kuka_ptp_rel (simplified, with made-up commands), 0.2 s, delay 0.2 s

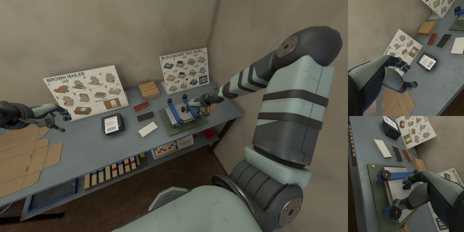R joints 143 31 -13 114 -18 -4 -61, 478 -295 159, -1 0 -100, 84 54 -1, 44, tips 13 11 104, 20 68 105, 5 68 105, -8 34 55. L joints 161 47 36 118 50 -10 -34, 484 243 349, 1 0 -100, -99 17 -1, 36, tips 12 -15 104, 20 -63 105, 6 -63 105, -8 -34 55. Torso joints 819. Base. Head -23 53. Camera 122 -29 695, 56 -24 -80, -39 -92 0

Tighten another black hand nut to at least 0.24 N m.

R: PTP_REL {A1 -4.47, A2 1.58, A3 -0.22, A4 -8.85, A5 -4.89, A6 -12.21, A7 -8.03}
R: GRIP(44.5)
L: GRIP(35.3)
